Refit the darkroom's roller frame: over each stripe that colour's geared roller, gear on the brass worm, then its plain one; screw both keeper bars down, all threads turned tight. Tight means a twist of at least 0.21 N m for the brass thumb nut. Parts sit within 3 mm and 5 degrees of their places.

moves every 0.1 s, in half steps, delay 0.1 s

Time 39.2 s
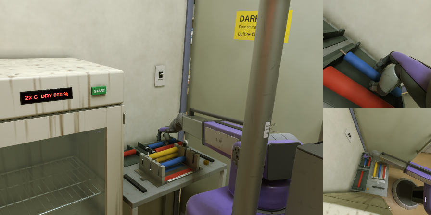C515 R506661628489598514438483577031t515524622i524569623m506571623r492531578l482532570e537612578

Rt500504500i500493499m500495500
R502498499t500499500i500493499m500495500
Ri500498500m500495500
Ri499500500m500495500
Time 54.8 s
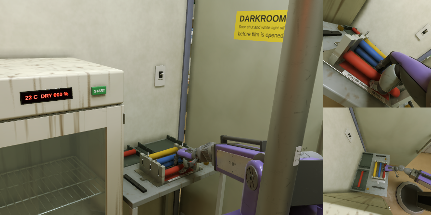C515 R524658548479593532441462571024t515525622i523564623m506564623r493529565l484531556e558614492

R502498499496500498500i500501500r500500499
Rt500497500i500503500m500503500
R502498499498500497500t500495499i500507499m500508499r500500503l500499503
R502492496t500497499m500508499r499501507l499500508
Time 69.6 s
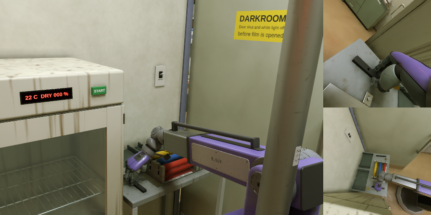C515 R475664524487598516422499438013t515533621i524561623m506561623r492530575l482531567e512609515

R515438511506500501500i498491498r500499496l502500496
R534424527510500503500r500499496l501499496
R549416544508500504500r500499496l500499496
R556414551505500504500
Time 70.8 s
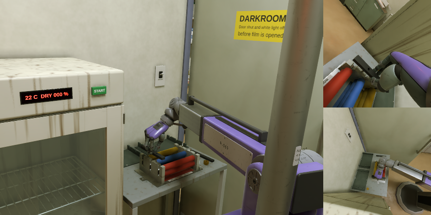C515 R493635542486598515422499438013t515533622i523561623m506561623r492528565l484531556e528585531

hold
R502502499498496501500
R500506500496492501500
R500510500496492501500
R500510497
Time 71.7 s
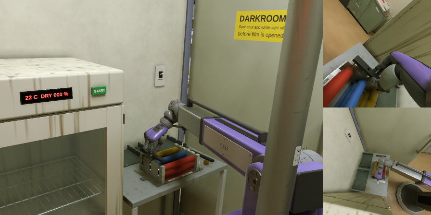C515 R493638542485598513425497434013t515533622i523561623m506561623r492528565l484531556e527588533

R502510499
R502510499
R502510499
R502510499
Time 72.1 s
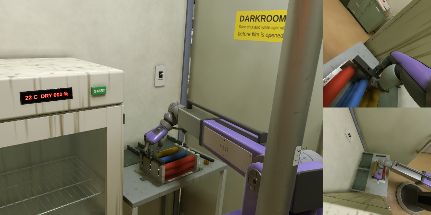C515 R493641542485598513425497434013t515533622i523561623m507561622r492529564l483531556e527590533

R502510499
R502506499
hold
hold
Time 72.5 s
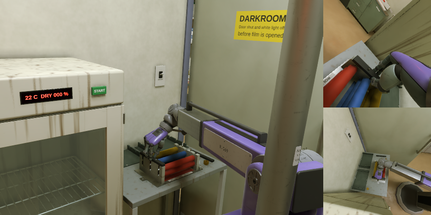C515 R493643542485598513425497434013t515533622i523561623m507560622r492529564l483531556e527592533

Rt500509497i500496499m499494498r500500499
R502500499502500499500t500501500i500499500m500499500r500500499l501500500
R502500499503502498500t500499500i500501500m500501500r499500500l500500499
Rr499500500l499500500
R502498499503500498500t500500499i500501500m500501499r500501500l500500501
R502498499502500496500t500499500i500501500m500501500r501500500
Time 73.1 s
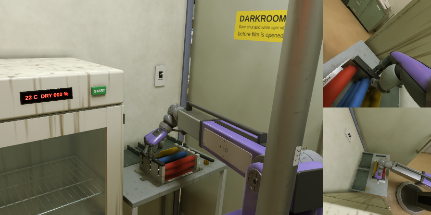C515 R493643542487598514424499435016t515531622i523562623m507562623r492529564l483531556e527591532

Rt500496500i500505500m500505500l501500500
R500498497502500499500t500492500i500509500m500508500r499500503l500500502
R502492496502500499500t500490500i500511500m500511500r499501506l500500505
R504484495i500509499m500509500r499501506l499500508
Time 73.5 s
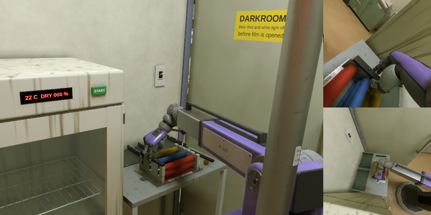C515 R493643542488598516424501435028t515525622i523569624m507568622r492529566l483531557e526590531

R507472495l500501510
R504464495i501502500r500501503
R495454496501500502500r500501503l500501504
R479454498502502503500r499501503l500501502
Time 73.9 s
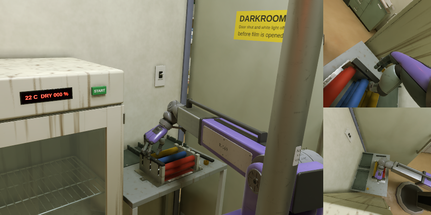C515 R493637541489598516424502435041t515520622i524576623m507575623r492531573l482532567e526585530

R448478500505502504500r499501503l500501502
R417508500506502505500
R395530501506502505500r500500502l501500502
R391538502
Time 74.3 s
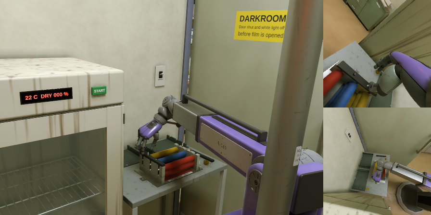C515 R484634541487597519423502436041t515519622i524575623m507576623r491532576l481532569e519583529

R391540502497502500500r500500501
R389542503489502495500l501500501
R394544507482502488500
R407544507477502485500
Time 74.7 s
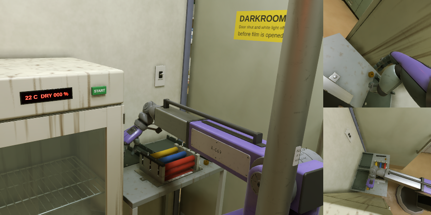C515 R462642542488598517422502437041t515519622i524575623m507576623r491532578l482532570e500590532

R437546505477502485500
R470540502479500488500
R493524500488500494500
hold
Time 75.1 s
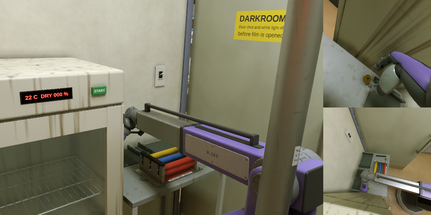C515 R449651543499600502422500437041t515519622i524575623m507576623r491532578l482532570e482598541

hold
hold
R503498500500500500500
R502508499
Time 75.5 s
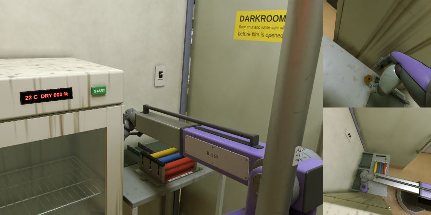C515 R448653543500600500422500438041t515519622i524575623m507576623r491532578l482532570e482600542

R502524499
R502536499
R502540499
R503536498
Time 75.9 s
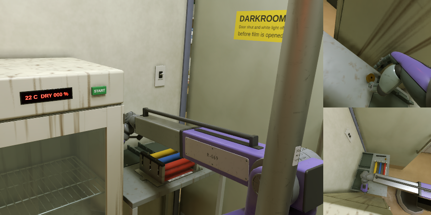C515 R448658543500600500422500437041t515519622i524575623m507576623r491532578l482532570e481603542

R503528498
R503516500
hold
R502500499
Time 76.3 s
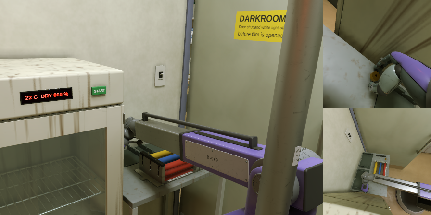C515 R448663543500600500422500437041t515519622i524575623m507576623r491532578l482532570e481609542

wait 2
Rt500502500i500496500m500499500
Rt500505500i500492500m500496500
hold
Rt500504500i500492499m500496500
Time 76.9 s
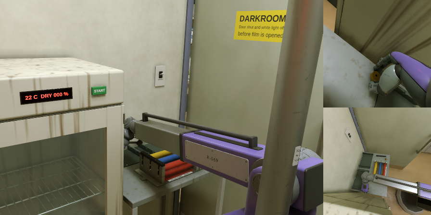C515 R448664543500600500422500438037t515521622i524572623m507574623r491532578l482532570e481609542

Rt500504500i500493499m500496500
Rt500504500m500496500
Rt500504500m500496500
Rt500499500i500503500m500496500
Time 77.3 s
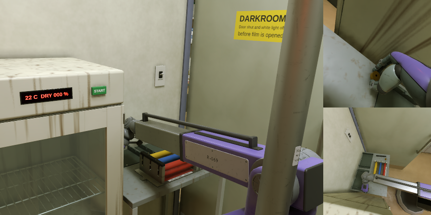C515 R448664543500600500422500438025t515526622i524563623m507569623r491532578l482532570e481609542

Rm500496500
Rm500496500
Ri500502500m500496500
Ri500502500m500495500
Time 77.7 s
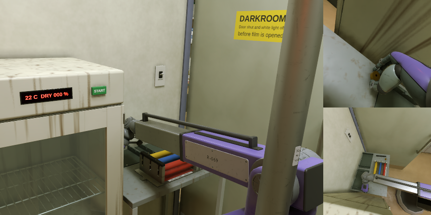C515 R448664542500600500422500438025t515525622i524566623m507565623r491532578l482532570e481609542

Rt500505499i499501500m500499499
Rt501510498i499498500m499498499r500499497l501500498
R503494500r500499496l501499496
R503478500501498502500t500506499r500499496l502499496
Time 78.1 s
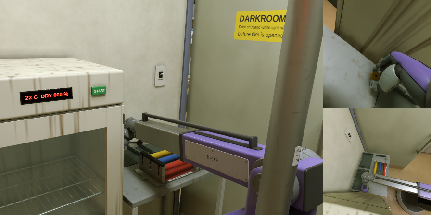C515 R448664543500600500422500438024t515526622i523567623m506563623r491532578l482532570e481609542

R506460498504496502500i500498500m500494498r500499496l502499496
R524450493513490508500t499505499i500497500r500499496l502500496
R548448488519486513500t499507498m500493497r500499496l501500496
R570446484522480514500t500509497i500497499m500493497r500499496l501500497
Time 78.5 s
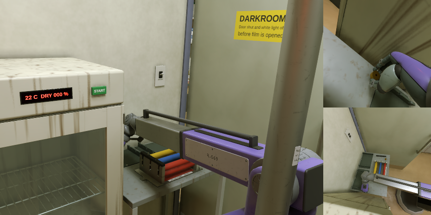C515 R450658542498600503424500435022t516528622i523565623m506564623r492530573l483531564e483604540

R582444484523478511500t500511497m500492497r500499496l500500497
R587440484517476507500t500512497i499496499r500499496l500500497
R590442485508474501500t500513496m500491497r500499496l500500497
R590438488498474494500t500514496i499495499r500500496
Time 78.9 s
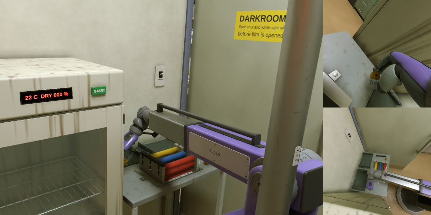C515 R464647540488598517434505425020t515528622i524564622m506563623r492529569l483531560e498594532

R585440488490474485500r500500496l501500498
R577444491483478483500m499490496
R569452493479480481500r500500497
R554462496481484484500
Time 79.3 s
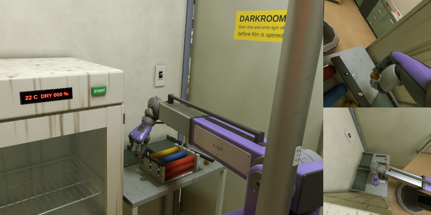C515 R481636537492599511448505415020t515528622i523564622m506563623r492529565l483531557e507584535

R539472497485488486500
R522484497489494491500
hold
R502496499
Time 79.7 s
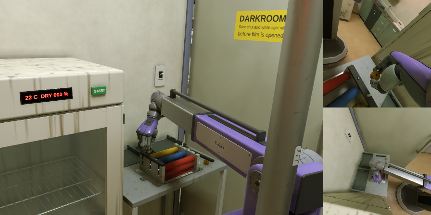C515 R489630536500600500456500410020t515528622i523564622m506563623r492529564l483531556e509580540

hold
hold
B504498500
B514494500
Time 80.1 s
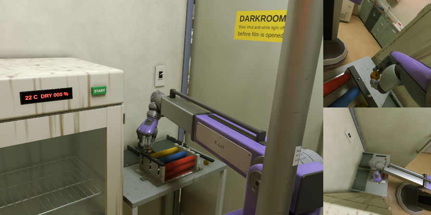C515 R489630536500600499456499410020t515528622i523564622m506563623r492529564l483531556e509580540

B525490500
B529488500
B523491500
hold
